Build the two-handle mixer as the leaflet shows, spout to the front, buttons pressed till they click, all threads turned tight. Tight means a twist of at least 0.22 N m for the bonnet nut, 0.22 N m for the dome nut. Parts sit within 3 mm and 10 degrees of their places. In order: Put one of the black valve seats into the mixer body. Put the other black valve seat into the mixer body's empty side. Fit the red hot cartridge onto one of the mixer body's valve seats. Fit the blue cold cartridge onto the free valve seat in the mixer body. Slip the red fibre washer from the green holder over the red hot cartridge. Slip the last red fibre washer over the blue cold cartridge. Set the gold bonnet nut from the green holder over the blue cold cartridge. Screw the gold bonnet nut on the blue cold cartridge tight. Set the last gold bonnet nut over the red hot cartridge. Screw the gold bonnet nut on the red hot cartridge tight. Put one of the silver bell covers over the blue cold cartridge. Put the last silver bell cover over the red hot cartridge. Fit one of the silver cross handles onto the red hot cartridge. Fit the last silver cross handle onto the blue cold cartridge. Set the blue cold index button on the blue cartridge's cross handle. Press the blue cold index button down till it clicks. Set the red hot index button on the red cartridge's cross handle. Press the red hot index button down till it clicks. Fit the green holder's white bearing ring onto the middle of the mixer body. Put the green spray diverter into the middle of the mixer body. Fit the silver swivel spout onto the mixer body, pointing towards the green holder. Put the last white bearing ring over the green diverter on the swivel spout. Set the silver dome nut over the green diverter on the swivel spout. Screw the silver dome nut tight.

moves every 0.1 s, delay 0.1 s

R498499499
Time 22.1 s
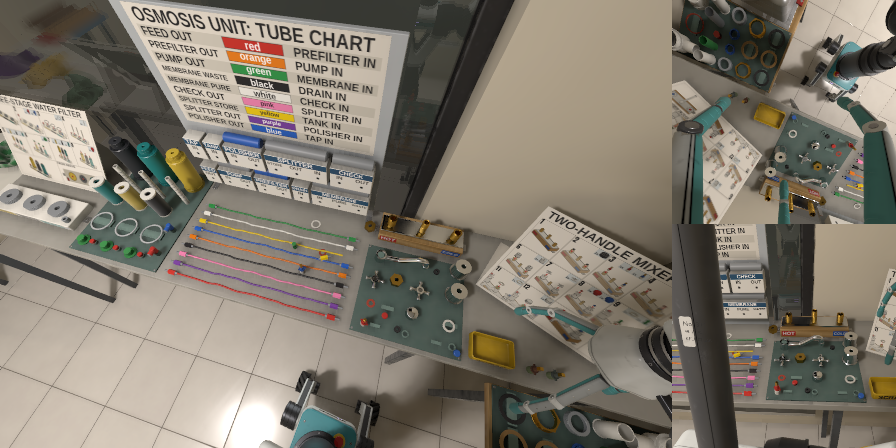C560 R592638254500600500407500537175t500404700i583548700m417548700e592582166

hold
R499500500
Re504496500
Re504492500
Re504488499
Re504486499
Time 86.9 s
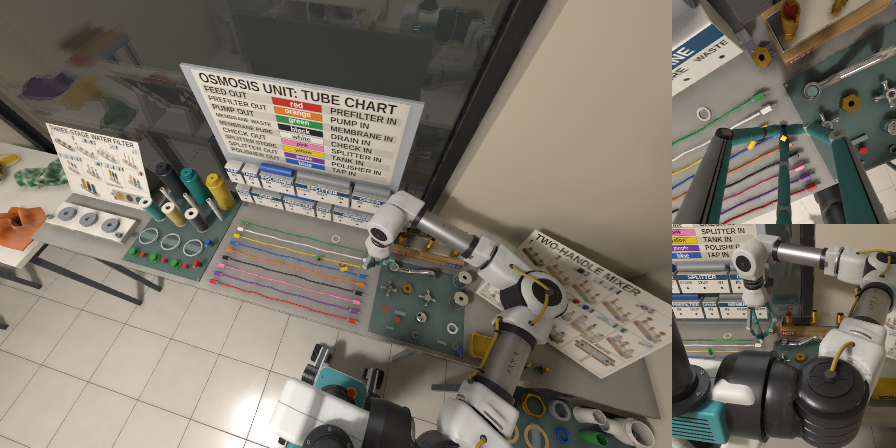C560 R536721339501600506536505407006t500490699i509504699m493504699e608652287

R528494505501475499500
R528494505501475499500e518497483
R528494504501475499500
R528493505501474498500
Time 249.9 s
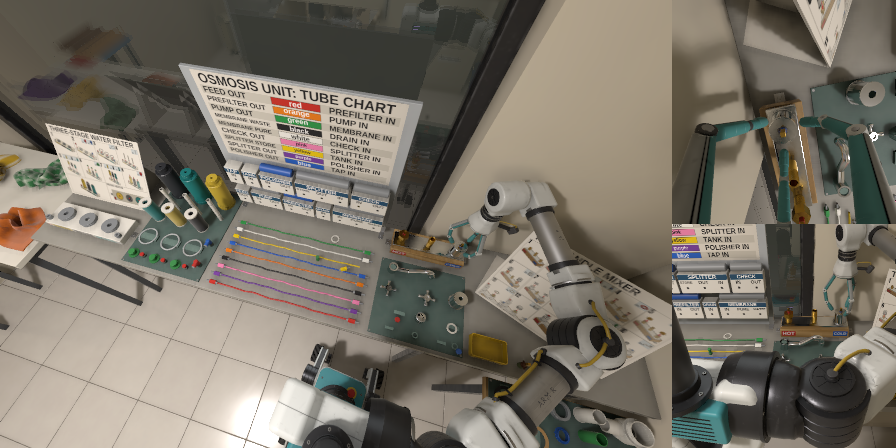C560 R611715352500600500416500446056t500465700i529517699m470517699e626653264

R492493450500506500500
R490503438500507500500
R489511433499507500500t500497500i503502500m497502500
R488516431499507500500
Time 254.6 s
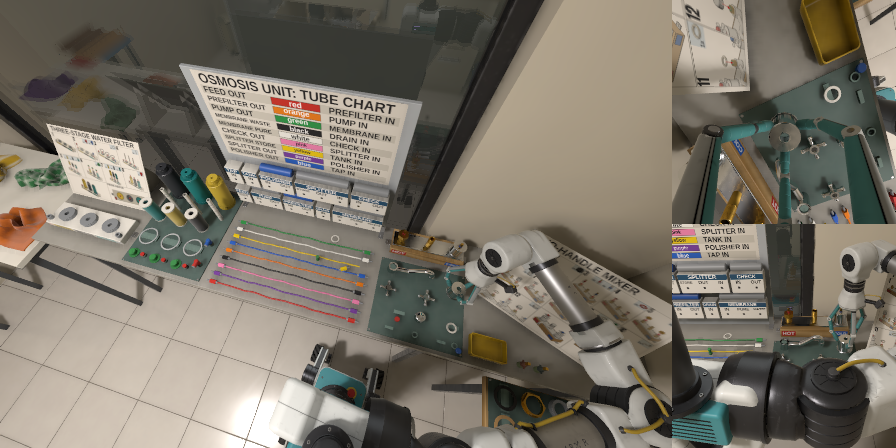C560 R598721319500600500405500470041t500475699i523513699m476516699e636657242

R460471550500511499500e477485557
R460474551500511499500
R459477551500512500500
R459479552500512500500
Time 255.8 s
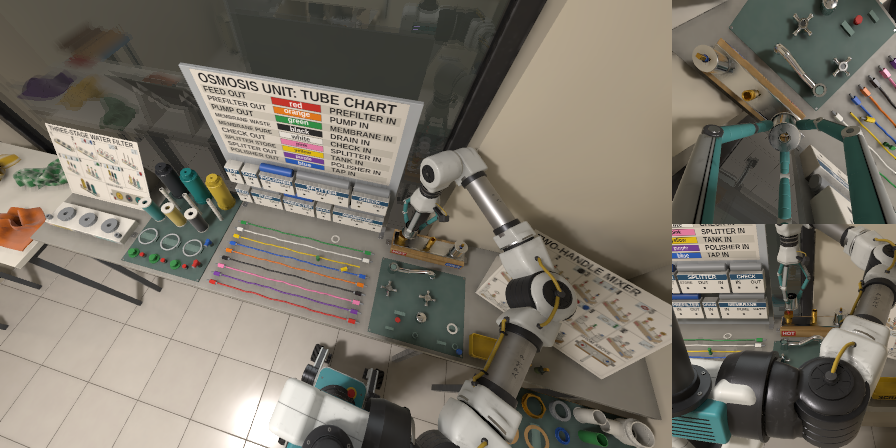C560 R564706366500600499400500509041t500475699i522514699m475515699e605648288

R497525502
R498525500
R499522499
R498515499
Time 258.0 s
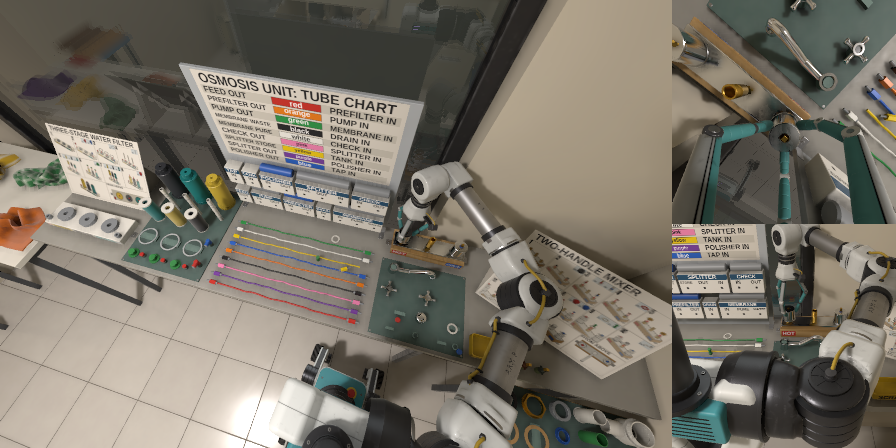C560 R564721366500600500401500510041t500475699i522514699m475515699e606655288

R499505499t499515496i480487492
R499506499
R499506499
R499505499
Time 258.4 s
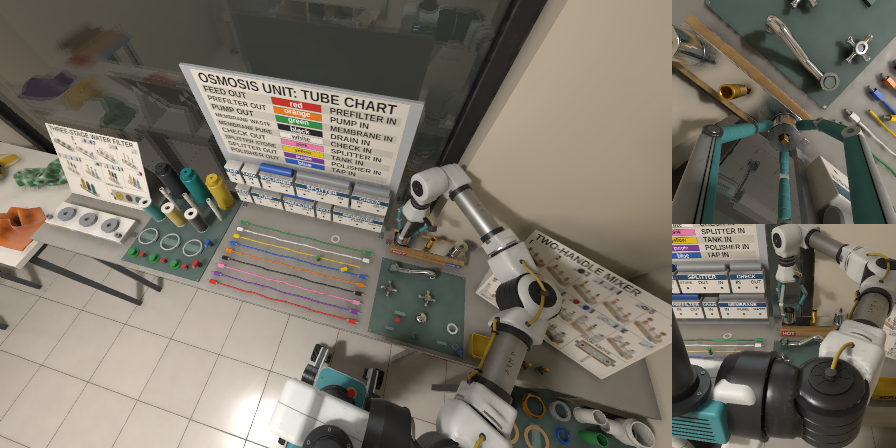C560 R564723366500600500401500510041t500475699i522514699m475515699e606656288

R499503499i481488493m522486492
R499502499
hold
hold
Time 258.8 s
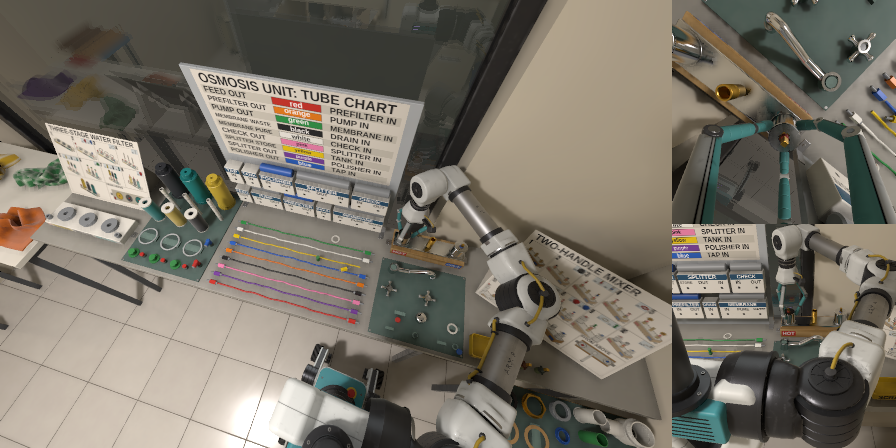C560 R564724367500600500401500510041t500475699i522514699m475515699e606657288

hold
Rt500508498i490494497m511493497
Rt500500501i500500501m500500501
Rt500499500i501500500m499500500
R498499500t500498500i501500500m499500500
Rt500498499i502501499m499501499
Rt500497500i502501500m498501500
Rt500494500i505502500m496502500
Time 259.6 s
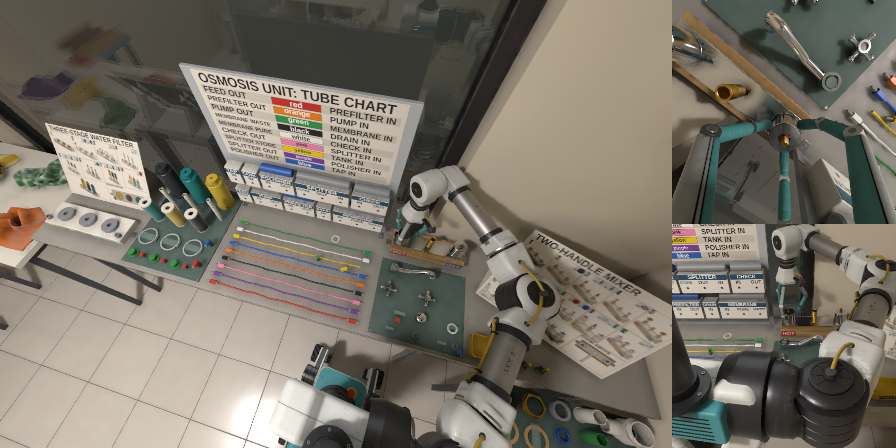C560 R564724367500600500401500510048t500471699i525516699m472517699e606657288

Rm497501500
Rt500496500m499500500
hold
R499492499
R499482499i501500500
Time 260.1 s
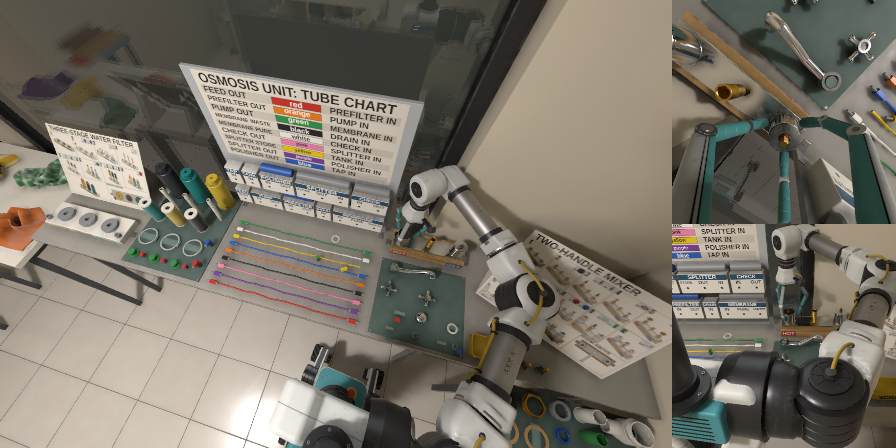C560 R564724367500600500401500510055t500466699i529517699m470518699e606657288

R499472498t500505500i496497500m504497500
R498467497t500510500i492495500m509495500
R494471488t500504499i495497499m505497499
R488480474500499500500t500500501i500500501m501500500
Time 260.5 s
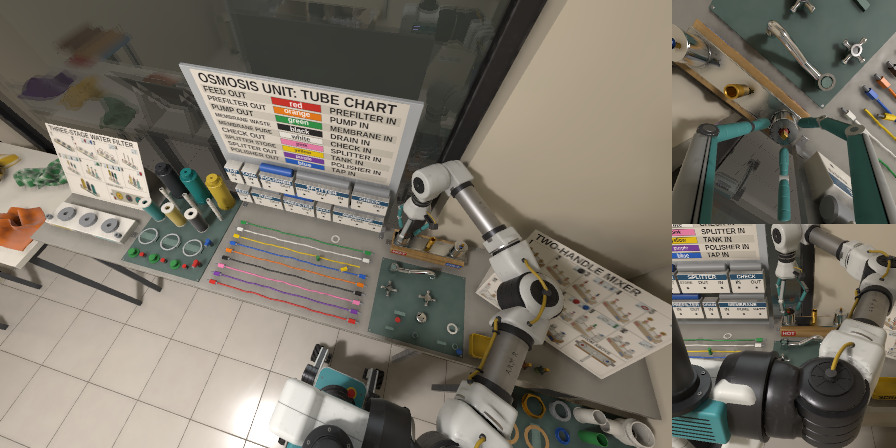C560 R564716366500600500401500510042t500473699i524514699m476514699e606652288

R482491458t500502501i498499501m502499501
R478500447500498500500t500506499i494497499m507496499
R475508441499498500500t500502500i499499500m501499500
R474513439499498500500t500501500i499500500m501499500e521508480
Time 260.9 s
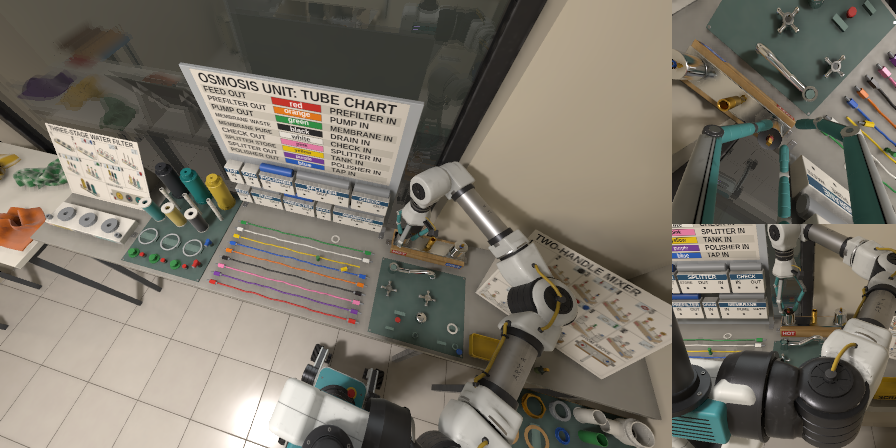C560 R558714354500600501400500509034t500476699i520512699m480512699e613653282

R474518440499498500500t500499501i502501501e519509481
R475523441499498500500
R477528446499498500500
R480534453
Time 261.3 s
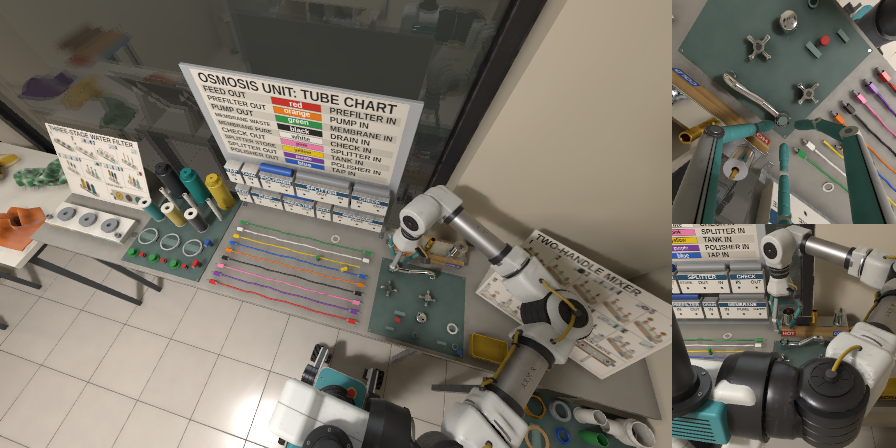C560 R550720335500600501400500506036t500476700i521512699m479512699e618656277

R485534465499499501500
R490530479499499501500
R495521490
hold
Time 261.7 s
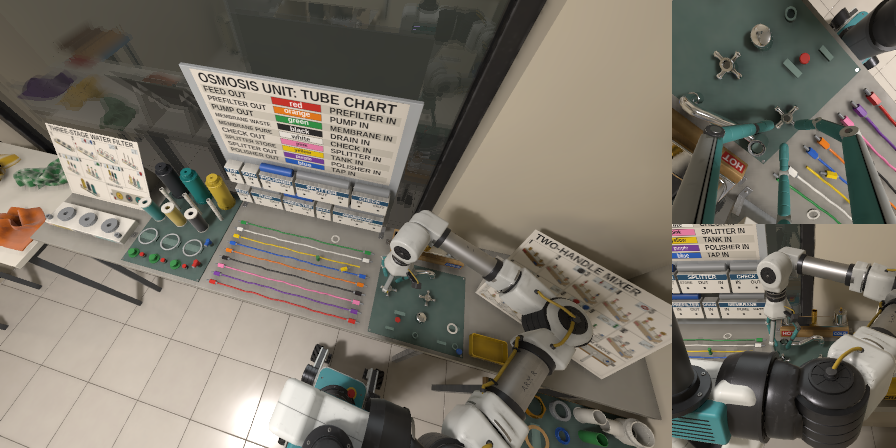C560 R545731324500600500400500505036t500476700i521512699m479512699e619661275

hold
hold
hold
R499506498500499500500
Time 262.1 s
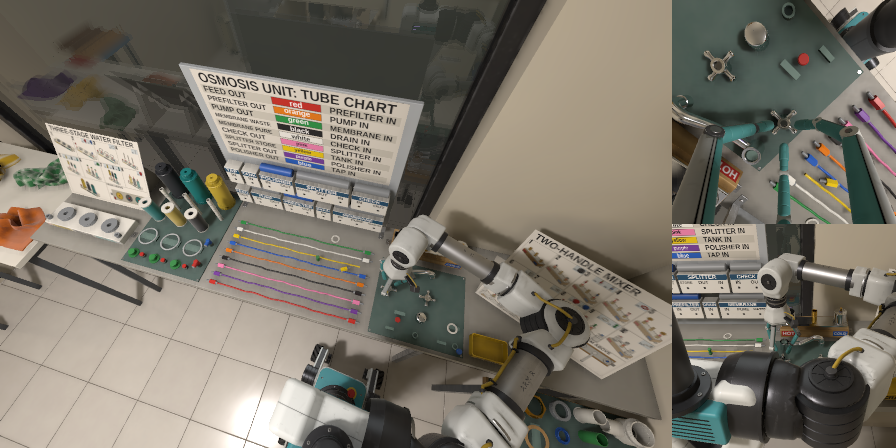C560 R545732323500600500400500505036t500476700i521512699m479512699e619662275

R500511496
R500516496
R500517497
R499516498
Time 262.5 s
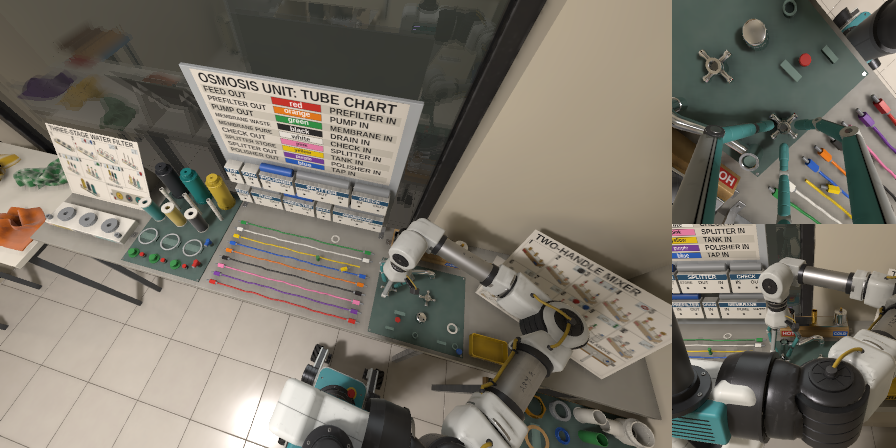C560 R546738322500600500400500504036t500476700i521512699m479512699e620664274

R498513499
R499509499
hold
R499501499
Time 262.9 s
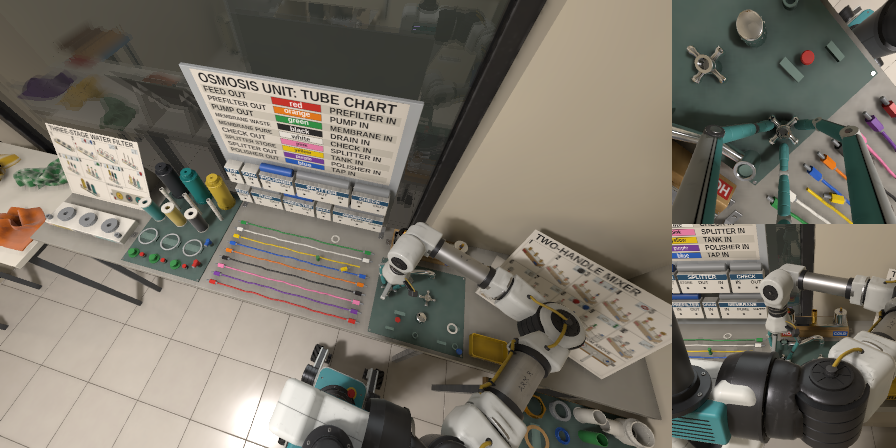C560 R546741322500600500400500504036t500476700i521512699m479512699e620666274

hold
Rt500505500i496497500m504498500
hold
Rt500505500i496497500m504498500
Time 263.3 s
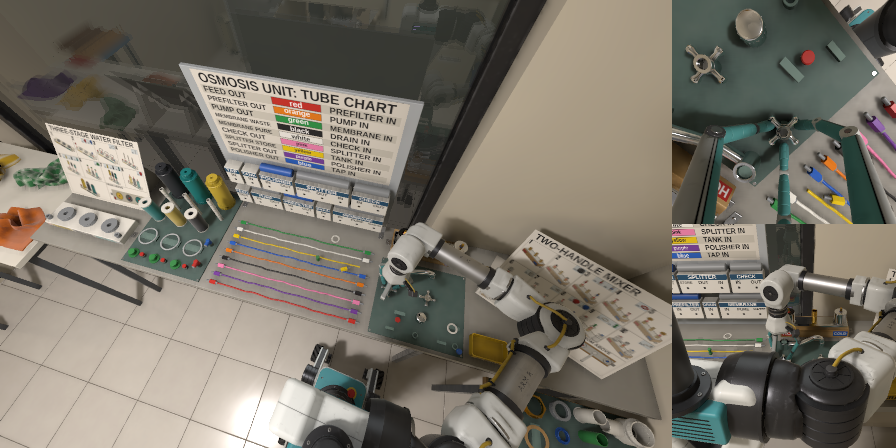C560 R546741322500600500400500504029t500479700i519510699m482510699e620666274

Rt500506500i496498500m504497500
Ri496498500m504497500
Rt500506500i495497500m504498500
Rt500500499i500499500m504498500
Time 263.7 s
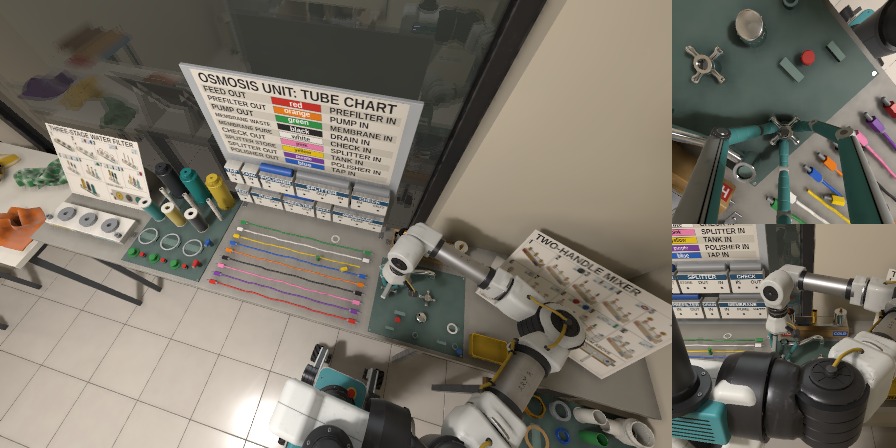C560 R546741322500600500400500504021t500483700i516510700m487507699e620666274

Rm504498500
Rt500499499m504498500
Rm504498500
Rm504498500
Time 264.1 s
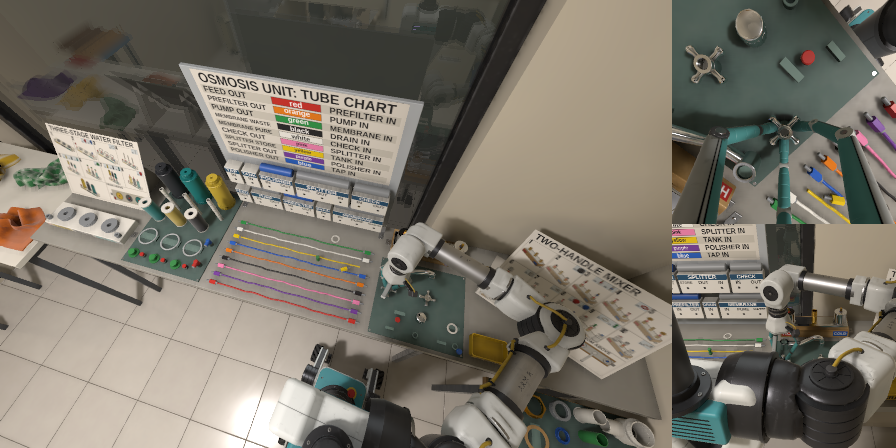C560 R546741322500600500400500504019t500482699i517510700m491505700e620666274

Rm504497500
Rt500502499i495497498m503498498
Rt500506498i490495497m506496497
hold
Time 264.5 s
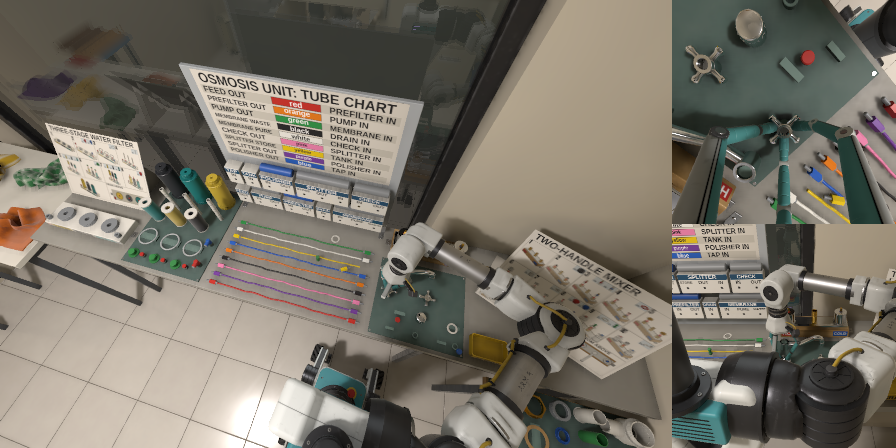C560 R546741322500600500400500504016t500483699i516509700m493504699e620666274

Rm506497498
Ri493495498m506498498
hold
Ri493494498
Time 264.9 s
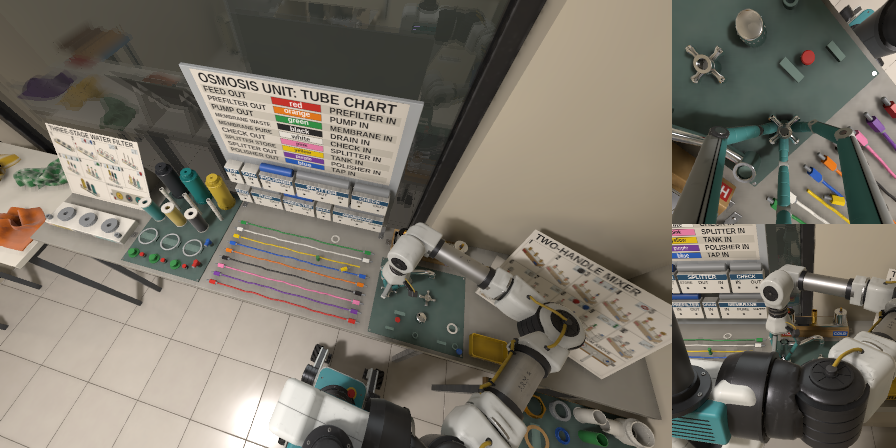C560 R546741322500600500400500504016t500483699i515509700m493504699e620666274

hold
hold
R499493500
R499486500
